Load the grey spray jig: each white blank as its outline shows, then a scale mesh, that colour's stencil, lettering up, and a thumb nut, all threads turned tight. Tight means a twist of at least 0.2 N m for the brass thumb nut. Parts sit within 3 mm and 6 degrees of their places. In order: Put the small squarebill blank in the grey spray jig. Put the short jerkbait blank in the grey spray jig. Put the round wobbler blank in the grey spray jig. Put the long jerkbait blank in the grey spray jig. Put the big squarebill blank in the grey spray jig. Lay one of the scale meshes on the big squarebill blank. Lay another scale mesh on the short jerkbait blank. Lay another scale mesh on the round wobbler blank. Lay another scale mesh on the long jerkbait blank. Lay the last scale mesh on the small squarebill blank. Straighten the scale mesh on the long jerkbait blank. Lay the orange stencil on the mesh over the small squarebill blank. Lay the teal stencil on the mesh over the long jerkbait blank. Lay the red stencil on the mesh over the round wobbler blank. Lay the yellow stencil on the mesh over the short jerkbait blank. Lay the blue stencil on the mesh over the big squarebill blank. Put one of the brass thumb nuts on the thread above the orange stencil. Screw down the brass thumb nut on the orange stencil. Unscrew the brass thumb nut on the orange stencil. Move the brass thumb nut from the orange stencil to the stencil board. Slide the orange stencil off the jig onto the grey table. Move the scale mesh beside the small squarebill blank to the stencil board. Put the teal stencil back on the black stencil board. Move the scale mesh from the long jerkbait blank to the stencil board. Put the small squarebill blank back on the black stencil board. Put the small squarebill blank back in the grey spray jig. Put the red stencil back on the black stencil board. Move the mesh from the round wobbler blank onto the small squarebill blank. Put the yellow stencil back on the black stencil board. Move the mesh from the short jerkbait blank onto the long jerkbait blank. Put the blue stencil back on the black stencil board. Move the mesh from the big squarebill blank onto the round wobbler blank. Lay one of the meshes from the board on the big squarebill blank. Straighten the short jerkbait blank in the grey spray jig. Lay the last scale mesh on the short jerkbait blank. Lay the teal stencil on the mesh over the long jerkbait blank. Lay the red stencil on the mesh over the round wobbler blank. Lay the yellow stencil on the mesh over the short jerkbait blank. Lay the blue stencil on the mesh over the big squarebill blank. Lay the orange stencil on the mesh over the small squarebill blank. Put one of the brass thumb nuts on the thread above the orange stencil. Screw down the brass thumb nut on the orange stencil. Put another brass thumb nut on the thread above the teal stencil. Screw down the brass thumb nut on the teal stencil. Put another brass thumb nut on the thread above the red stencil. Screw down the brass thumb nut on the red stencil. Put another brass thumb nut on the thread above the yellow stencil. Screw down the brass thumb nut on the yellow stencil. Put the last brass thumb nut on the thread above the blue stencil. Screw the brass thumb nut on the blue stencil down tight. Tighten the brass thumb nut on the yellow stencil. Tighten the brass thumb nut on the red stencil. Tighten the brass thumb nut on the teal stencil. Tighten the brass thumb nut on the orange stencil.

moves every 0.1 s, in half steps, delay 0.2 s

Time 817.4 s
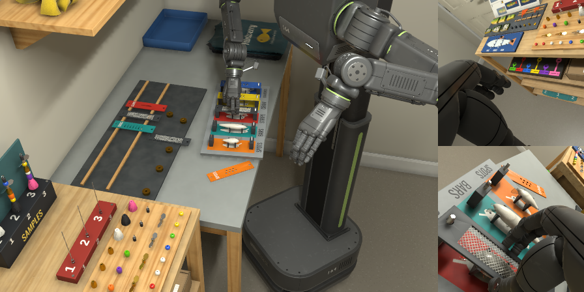C542 R510772602501600498486498401034t513515604i520561605m505561605r492533551l483533546e508688688 L546690456500600500578500563081t513510603i518411604m503410605r489410602l476412586e638665471

R502484501
R502484501r500501498l500501499
R502482501
R502486501
hold
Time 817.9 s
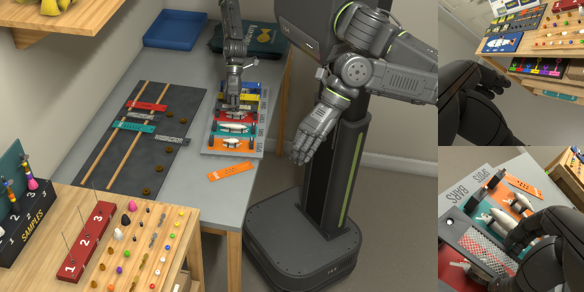C542 R510769602501600498486498401034t513515604i520561605m505561605r492534549l482533544e507685688 L546690456500600500578500563081t513510603i518411604m503410605r489410602l476412586e638665471

hold
hold
R500486500
R501474498
R498470486
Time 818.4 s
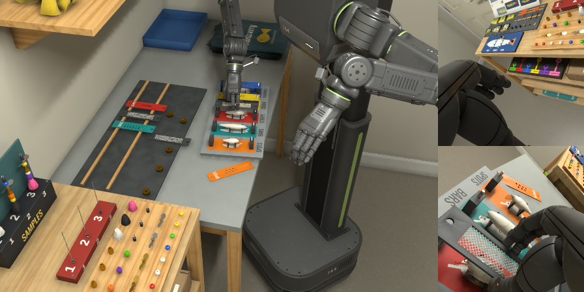C542 R510768602501600498486498401034t513515604i520561605m505561605r492534548l482534544e507684688 L546690456500600500578500563081t513510603i518411604m503410605r489410602l476412586e638665471

R495474466
R490484433
R487492403
R484502397
R487510409e489586435
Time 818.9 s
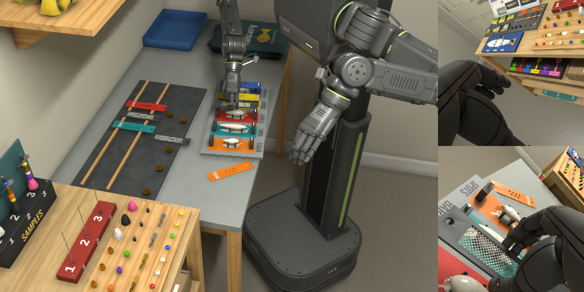C542 R509763592501600498485498401034t513515604i520561605m505561605r492534548l482534544e506691685 L546690456500600500578500563081t513510603i518411604m503410605r489410602l476412586e638665471

R491520441
R497526470499500502500
R500520493
hold
hold
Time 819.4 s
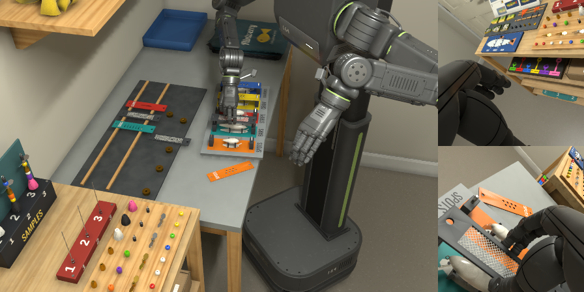C542 R507767579501600498486498401034t513515604i520561605m505561605r492534548l482534544e505704675 L546690456500600500578500563081t513510603i518411604m503410605r489410602l476412586e638665471

hold
hold
R500500493
R497500483
R496500462
R491502444
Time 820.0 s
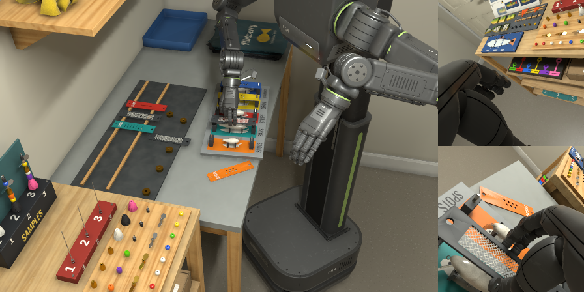C542 R507768578500600498486498401034t513515604i520561605m505561605r492534548l482534544e505705674 L546690456500600500578500563081t513510603i518411604m503410605r489410602l476412586e638665471

R491502431500498500500
R489502430
R493500442
R494500461
R498498479
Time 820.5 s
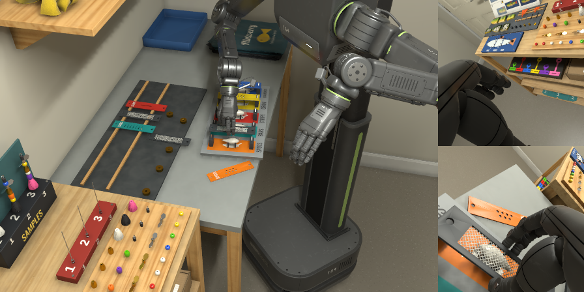C542 R505768565501600498486498401034t513515604i520561605m505561605r492534548l482534544e503714663 L546690456500600500578500563081t513510603i518411604m503410605r489410602l476412586e638665471

R500500493
R502502501
R500508503
R500512503
R502514501
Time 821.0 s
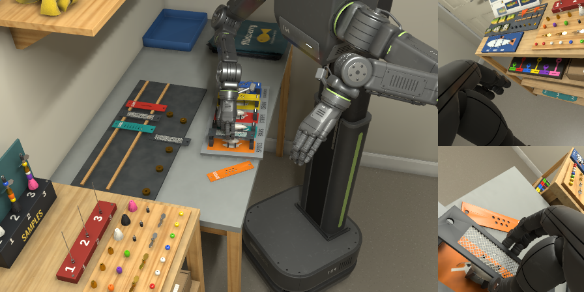C542 R504769562500600498486498401034t513515604i520561605m505561605r492534548l482534544e503715660 L546690456500600500578500563081t513510603i518411604m503410605r489410602l476412586e638665471

R502514501
R502514501
R500516503
R500516503t501510498i499496499m500496499r500501499l500501499
Rt500503500i500498500m500499500r500501500l500501500
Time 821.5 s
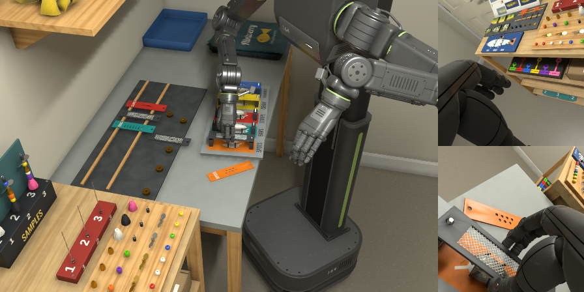C542 R504772562501600498486498401034t513515604i520561605m505561605r492534548l482534544e504716660 L546690456500600500578500563081t513510603i518411604m503410605r489410602l476412586e638665471

R500504503498500499500t500499500i500501500m500501500r500499500l500500501
Rt500499500i500501500m500501500r500499500l500499501
Rt500498500i500502500m500502500l500499500
Rt500498500i500503500m500502500
Rt500495500i500506500m500506500r500500501l500500501
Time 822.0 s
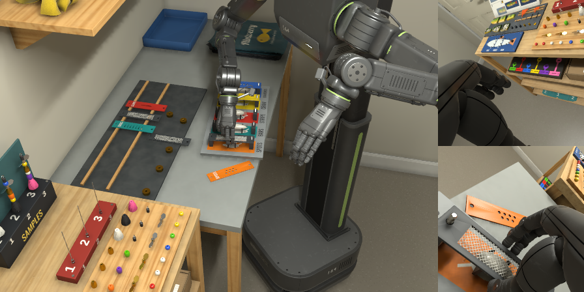C542 R504774562501600497486498401038t513513605i520563605m506563605r492534548l482534544e504716660 L546690456500600500578500563081t513510603i518411604m503410605r489410602l476412586e638665471

Rt500496500i500506500m500506500r500500503l501499502
Rr500500506l501499504
hold
R502492501t500506500i500495500m500495500r500500505l500500504
R502480501i500495500
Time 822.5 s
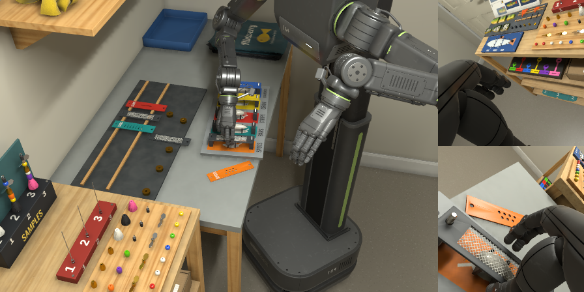C542 R504774562501600498486498401048t513509605i520569605m506569605r492534553l482533547e504716660 L546690456500600500578500563081t513510603i518411604m503410605r489410602l476412586e638665471

R496464509497500500500i500495500m500495500
R487450521489498502500t500502500i500499500m500499500
R478450543478498503500t500506499i500497500m500497499r500500499
R471462570467496508500t500500499i500499500m500499500r499500500
R483478587458496509500t500504499i500497499m500497499r500500499
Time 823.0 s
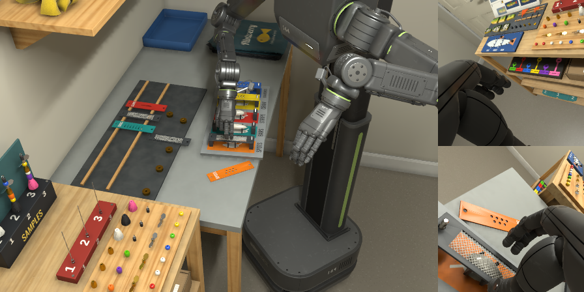C542 R502766565500600492487492401036t513515604i520564605m506564605r492534555l482533550e503711665 L546690456500600500578500563081t513510603i518411604m503410605r489410602l476412586e638665471

R510494592456494510500t500499500i500499500m500500501r500500501
R538508583460494508500t500500501
R554520565465494507500
R550530544476496505500
R532536524m500500499
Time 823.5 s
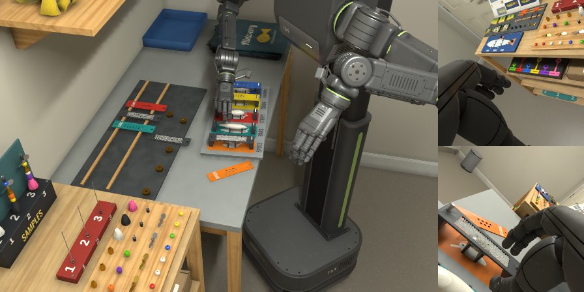C542 R504765581495593464492463407034t513516604i520562605m506563606r492533556l482533550e512698684 L546690456500600500578500563081t513510603i518411604m503410605r489410602l476412586e638665471

R515532511
hold
hold
R500502503
hold
